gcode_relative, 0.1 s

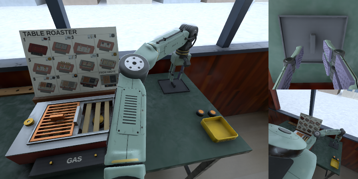R 776 -355 71, 1 0 -100, 3 100 0, 40. Base. Camera 239 -14 477, 75 -13 -65, -17 -99 0

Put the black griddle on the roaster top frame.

G91 G1 X-0.3 Y-0.5 Z-12.6
